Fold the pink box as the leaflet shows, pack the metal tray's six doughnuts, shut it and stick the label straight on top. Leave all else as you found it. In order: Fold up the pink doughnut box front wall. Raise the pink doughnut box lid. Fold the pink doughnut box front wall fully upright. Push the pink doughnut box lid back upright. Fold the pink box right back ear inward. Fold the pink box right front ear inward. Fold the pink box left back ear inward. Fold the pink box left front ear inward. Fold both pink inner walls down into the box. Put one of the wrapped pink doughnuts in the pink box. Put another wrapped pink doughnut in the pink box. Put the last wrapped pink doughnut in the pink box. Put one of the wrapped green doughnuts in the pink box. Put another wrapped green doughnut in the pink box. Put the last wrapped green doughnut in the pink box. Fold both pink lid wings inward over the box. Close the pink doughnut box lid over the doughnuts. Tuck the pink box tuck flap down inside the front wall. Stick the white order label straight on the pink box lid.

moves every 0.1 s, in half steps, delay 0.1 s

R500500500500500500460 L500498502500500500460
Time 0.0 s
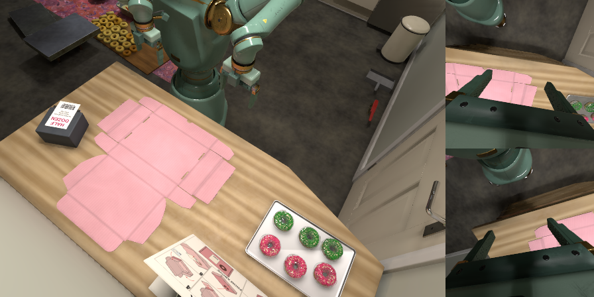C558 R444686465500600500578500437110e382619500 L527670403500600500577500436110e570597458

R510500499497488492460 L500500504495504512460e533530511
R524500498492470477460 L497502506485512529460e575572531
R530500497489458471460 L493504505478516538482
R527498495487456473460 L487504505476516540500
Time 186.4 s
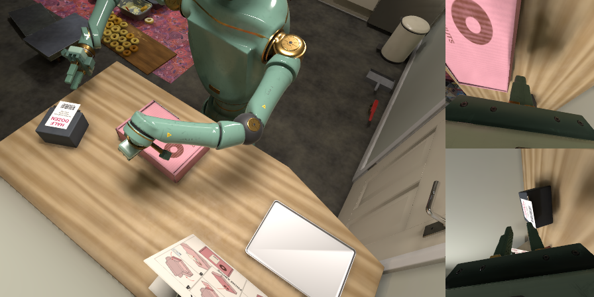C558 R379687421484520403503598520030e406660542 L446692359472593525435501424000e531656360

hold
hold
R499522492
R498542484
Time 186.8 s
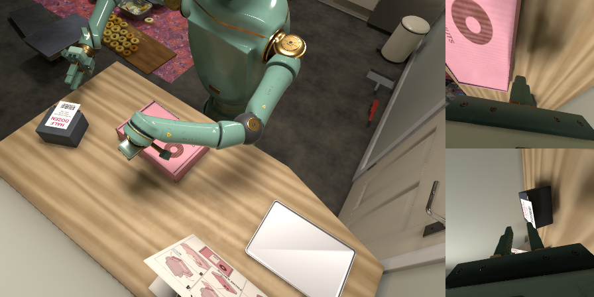C558 R379687421484521403503598520030e406660542 L446692359472593525435500424000e531656360

R496542480
R496534482
R496524483
R498514482
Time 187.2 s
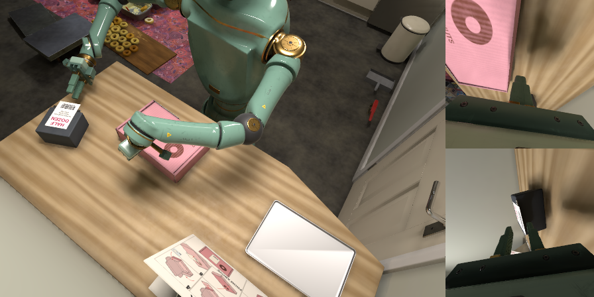C558 R378696417484520403503598520030e405667538 L446692359472593525435500424000e531656360

R498508480
R496506478
R496504478
R498504480
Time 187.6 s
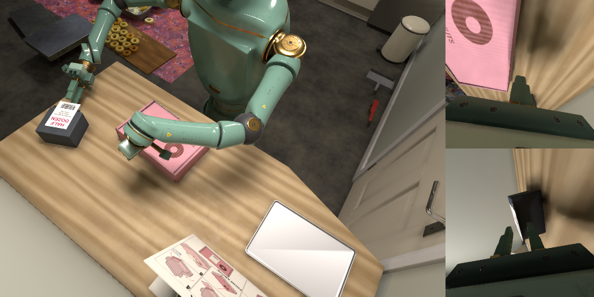C558 R377699412484520403503598520030e404670533 L446692359472593525435500424000e531656360

R499500488
hold
hold
R502500502500500500470
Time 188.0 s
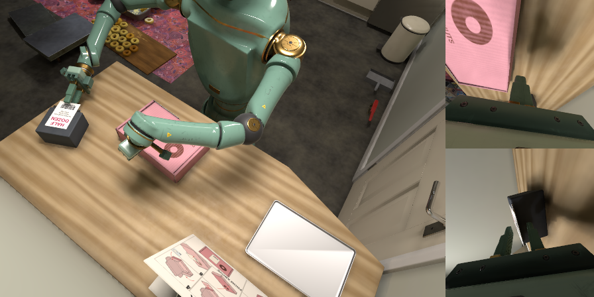C558 R377699409484520403504598520030e403671530 L446692359472593525435500424000e531656360

hold
hold
R500506502
hold
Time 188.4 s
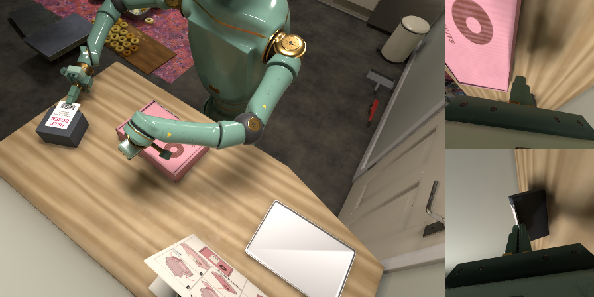C558 R377698409484519403503598519002e404671530 L447691359472593525435500424000e531656360

hold
hold
hold
R500504502
R501490506
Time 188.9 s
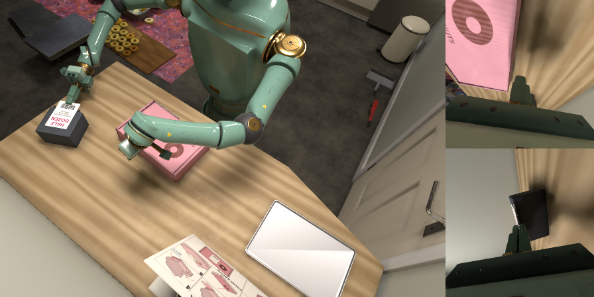C558 R377698409484519403503598519001e404671530 L447692359472593525435500424000e531656360

R501476510
R502464518
R504456522
R506458519
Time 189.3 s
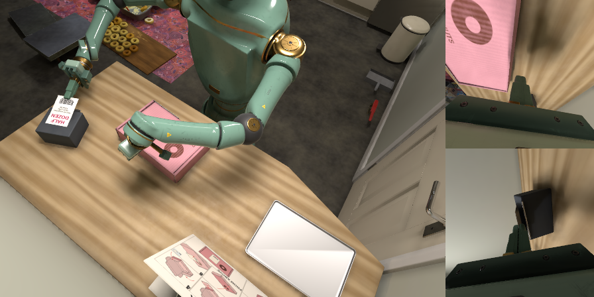C558 R377692412484520403503598520000e403668533 L446691359472593525435500424000e531656360

R504458518
R504458520
R504456520
R504458520
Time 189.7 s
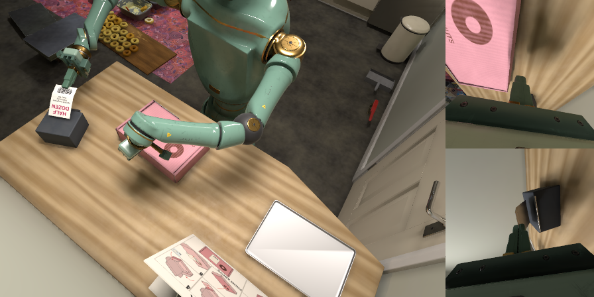C558 R378683416484521403504598520000e403660538 L446692359472593525435500424000e531656360

R504460518
R503476512
R504492504
R502498500
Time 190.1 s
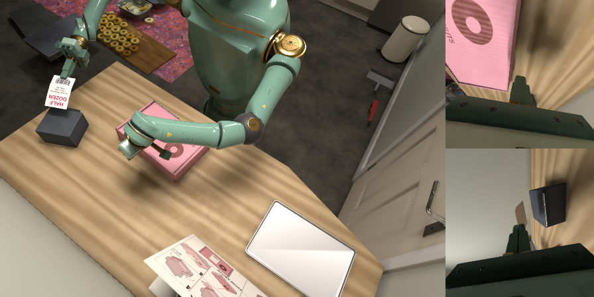C558 R378677419484521403503598520000e404653541 L447692359472593525435500424000e531656360

hold
B499500499
B492502493
B480505481
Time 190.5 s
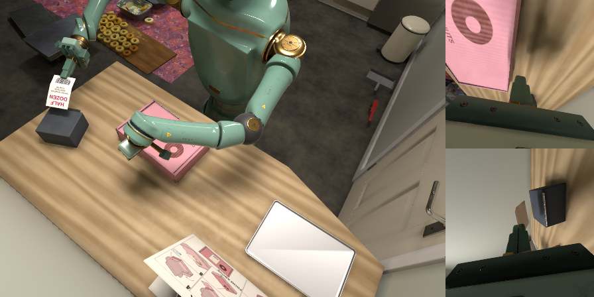C558 R378677421483521404504598521000e406653544 L446692360472593525434501425000e531656361

B468509468
B457512457
B449514449
B446516446
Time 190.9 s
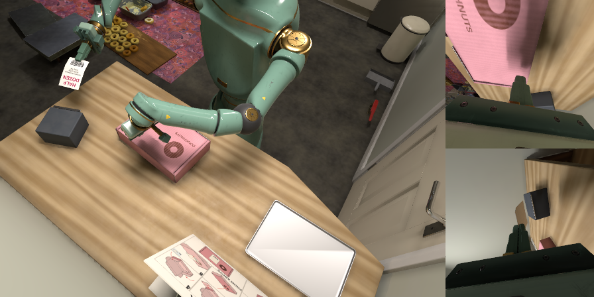C558 R386677447474521406506598520000e421653562 L447692380475593528426501432000e531656369

B446516447
B450514451
L500500498 B459511459
B470508471
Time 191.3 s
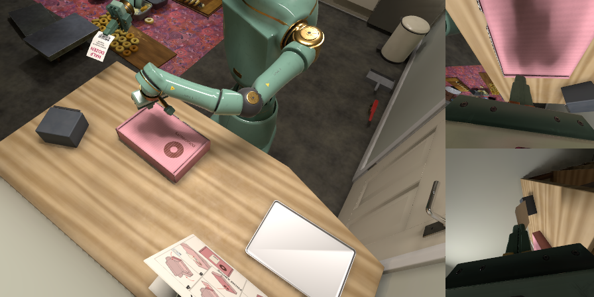C558 R403676487458520412509598518000e462653597 L452691410480593532416500446000e533656387

L496504496500500500500 B483504484
hold
hold
hold
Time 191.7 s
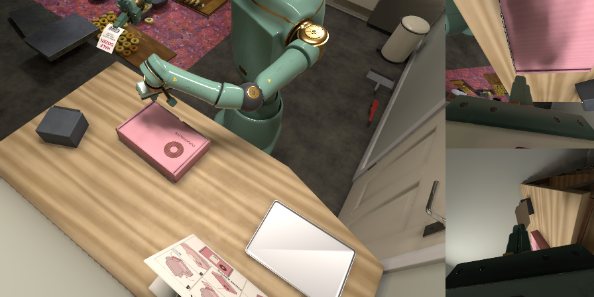C558 R407677493455521413510598518000e469653602 L453692415481593532414500448000e534656390

hold
hold
hold
hold
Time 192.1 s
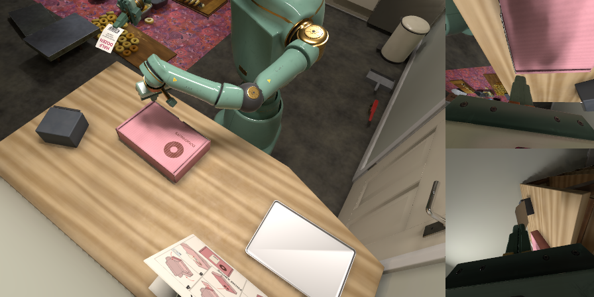C558 R407677493455521413510598518000e468653602 L453692415481593532414500448000e534656390

hold
hold
R512498475 L507496489
R525496448502502498500 L514494475500498500500
R535494429504504498500 L520494462500496500500
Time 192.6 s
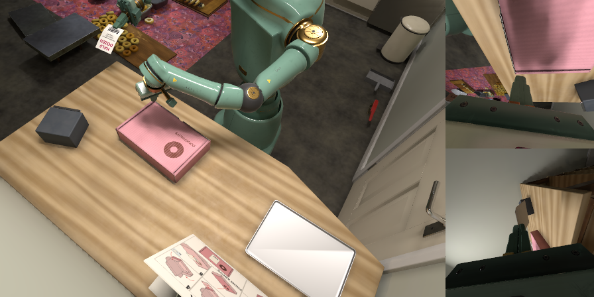C558 R408677491456521413509598518000e468656601 L453691414481593532414500448000e534656389

R545490414504506498500 L525492454502494500500
R551488405504508496500 L529490447502492502500
R556488399506506497500 L532488437500490502500
R563488392506506497500 L535486433500488500500
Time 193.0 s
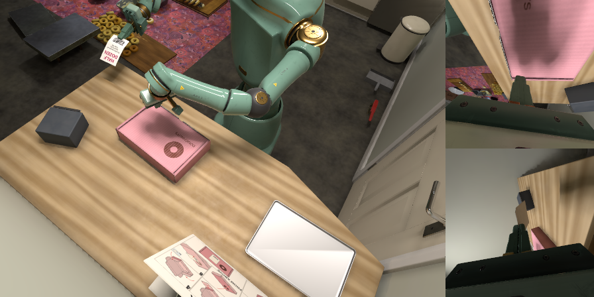C558 R416675473452524416513597521000e463673588 L458690404478592532417500444000e541656384

R567490388506506497500 L535486433502488500500
R569490388506508497500 L535488433502488500500
R569490388506508499500 L537488433502486502500
R571490388506506499500 L537486431502484502500
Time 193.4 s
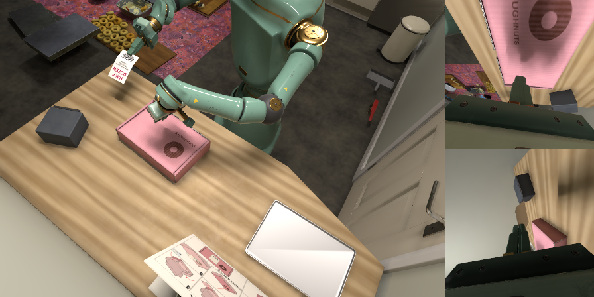C558 R432673445449530420517595525000e458689550 L467687387474592530423500436000e552655376

R573490391506506497500 L535488433502486500500
R573492391506506497500 L535488433502488500500
R573492391506506499500 L535486433500486502500
R575494391506504499500 L534486435500488502500
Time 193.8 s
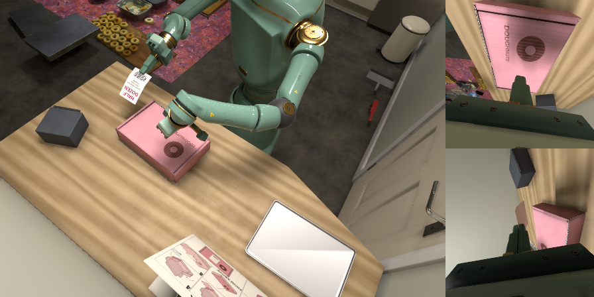C558 R445671423446535423520594528000e462690525 L473685373471591529430500429000e558654373

R575496393504504496500 L532488439500490500500
R570502396504506496500 L527490446500492500500
R561512408504506496500 L524490456500494500500
R540534444 L519492468
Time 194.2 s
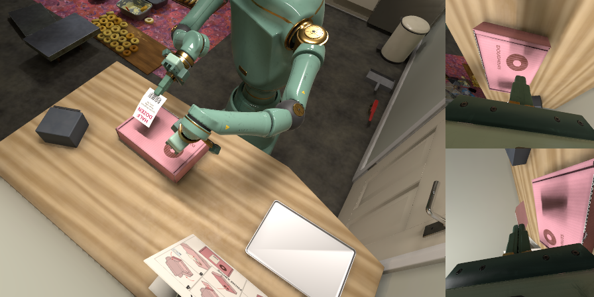C558 R461671398443539427524592531000e475685498 L480682360468591527436500423000e563652371

R516548481 L514494477500498500500
R500534500 L505496488
R498512502
hold
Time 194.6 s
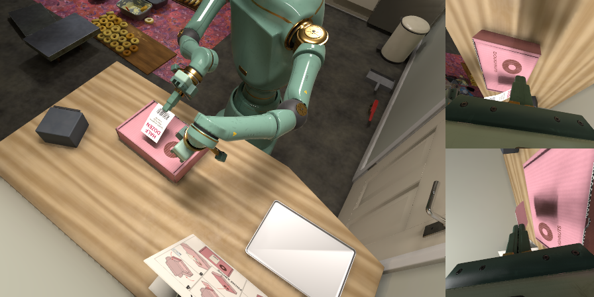C558 R466678391443540429525592531000e480685493 L483681354467591527437500422000e564651371

L502500502
hold
R500500502
hold
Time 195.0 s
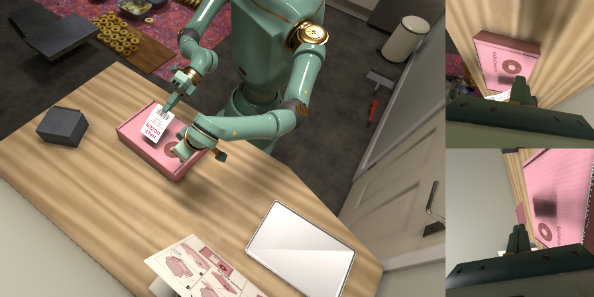C558 R466679391443540428525592531000e480685494 L483681354467591526438500422000e564651371

hold
R500524502 L493502507
R500546504 L487508513
R499546506 L480512518
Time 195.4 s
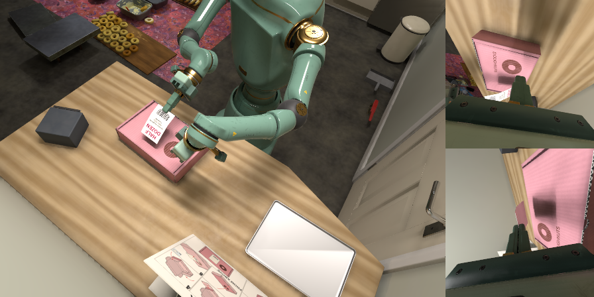C558 R466681391443541428525591532000e480686494 L483681354467591526438500422000e563651371

R503538506 L478512522
R507534509 L476514524
R507532511 L474516524
R507530509e499510512 L476516524
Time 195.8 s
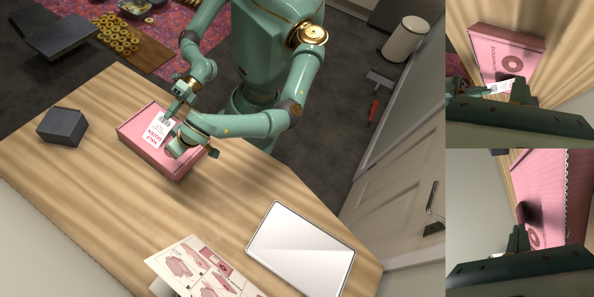C558 R467691392443540428525591531000e481692498 L477685359467591527437500422000e559653373

R509530509502500500500e499510510 L480512520
R507530509e501512510 L484510517
R505526509 L482510516
R504512504 L467510529
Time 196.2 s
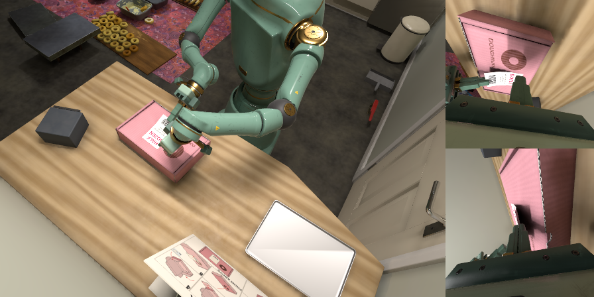C558 R468697394443541429525591532000e481693500 L473688363467591526438500422000e557655374

R502502502 L450512543
L438516554
L438522554
L454536540
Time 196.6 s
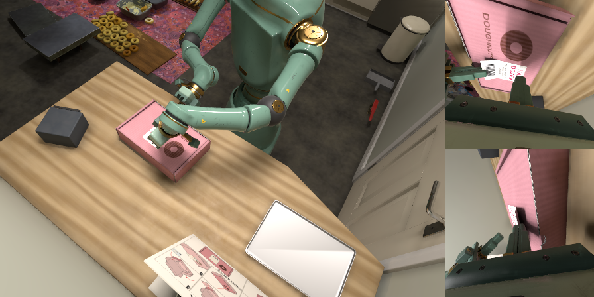C558 R469699394443541429525591532000e481694501 L463691372467591527437500422000e548656378

L474546524
L491536509
L500520502
L500512500
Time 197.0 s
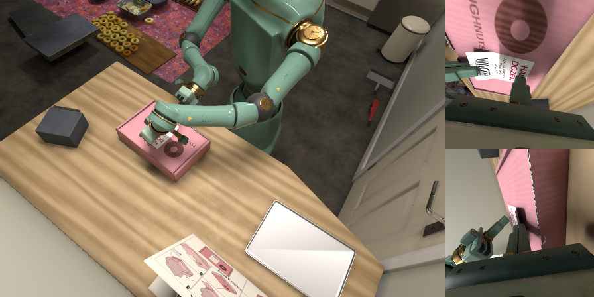C558 R469699394443541429525591532000e481694501 L456700378467591527437500422000e543659383

L502510500
L502506500
hold
hold
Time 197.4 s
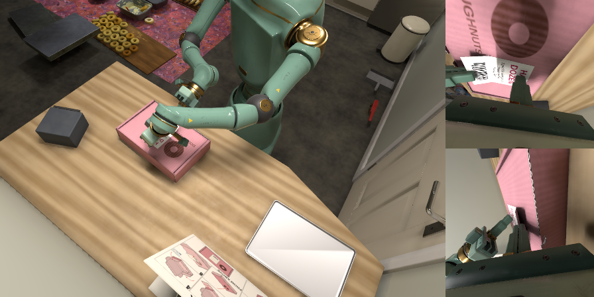C558 R469699394443541429525591532000e481694501 L456702378467591526437500422000e543661383

hold
L500502502
L500506502
hold
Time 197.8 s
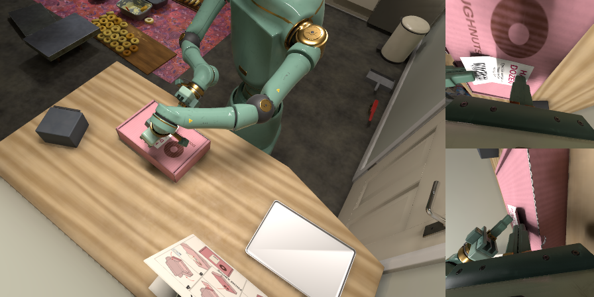C558 R469699394443541429526591532000e481694501 L456702378467591526437500422000e543661383

hold
hold
R502498500498500500512
R502496500
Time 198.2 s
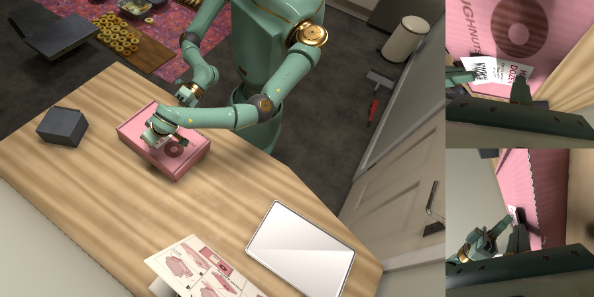C558 R469699394443541429526591532000e481694501 L456702378467591526437500422000e543661383

R504494500500500500500
L500506502
R504496504
R512488519
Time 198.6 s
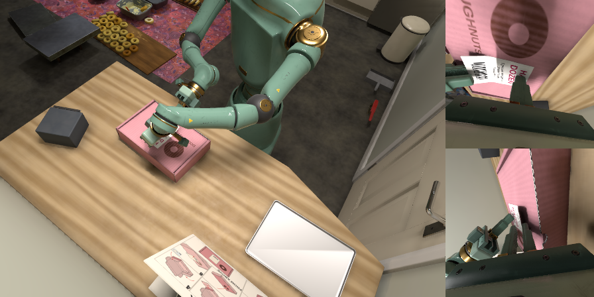C558 R469698394443541429526591532012e481694501 L456702378467591526437500422000e543661383

R525476533
R530462539
R528452539
R518448540
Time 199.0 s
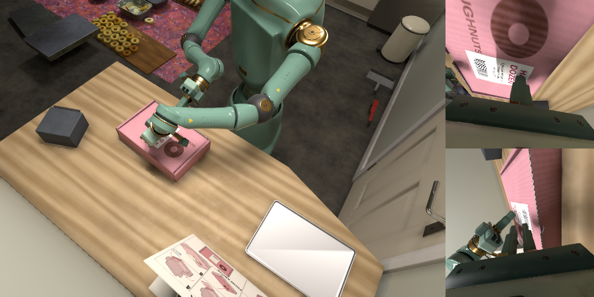C558 R474693400443541428526591532012e482697503 L456702378467591526437500422000e543661383

R506448541
R484452541e487500513
R464460541
R452466542
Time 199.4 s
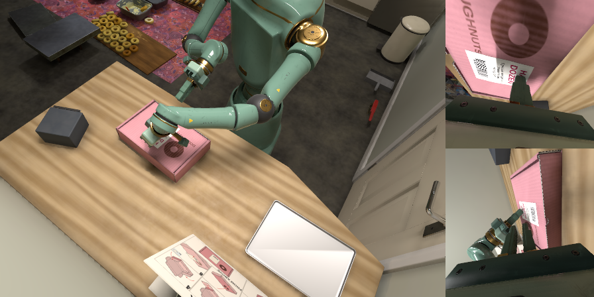C558 R475682410443541428526591532012e483699505 L456702378467591526437500422000e543661383

R448470541
R452474538
R459478530 L502504502
R476486518 L507492509
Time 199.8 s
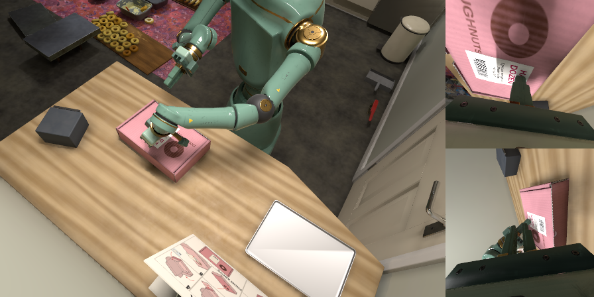C558 R464676419443541428525591532012e476698511 L456702378467591526437500422000e543661383

L512480517
L522478526
L527488533e534500479
L521500528
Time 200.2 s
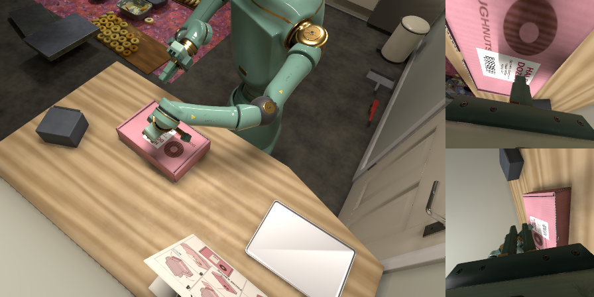C558 R461674421443541429525591532012e475698513 L458699381467591526438500422000e547661380

L514504519
L509510511
L504514504
L500516500
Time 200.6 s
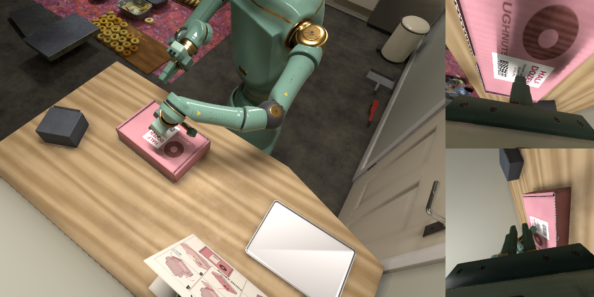C558 R461674421443541429525591532012e475698513 L462700386467591526438500422000e551662378

L500514500
hold
L502504502
L507492509
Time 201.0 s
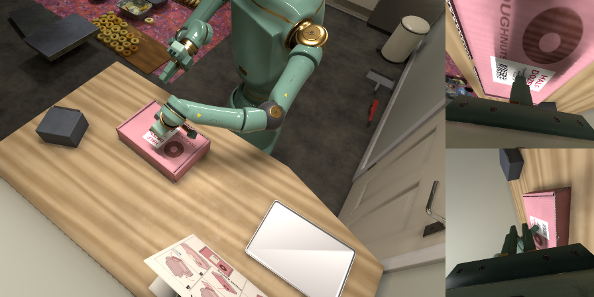C558 R461674421443541429525591532012e475698513 L462702386467590526437500422000e551663378

L513478515
L520476524
L525488533
L522500526
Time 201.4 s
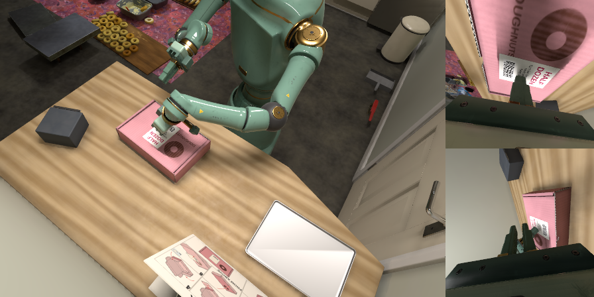C558 R461674421443541429525591532012e475698513 L464699389467591526438500422000e554662377

L513506515
L505512507
L502516502
L502516500
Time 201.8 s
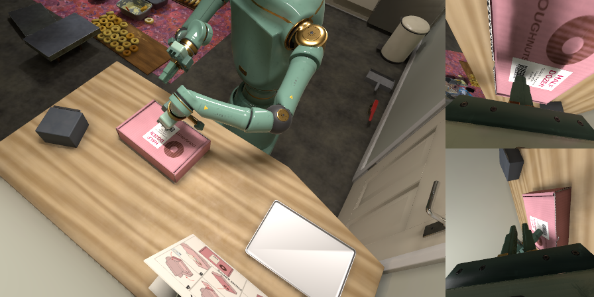C558 R461674421443541429525591532012e475698513 L467701393467591526438500422000e557664376

L502514502
hold
hold
hold
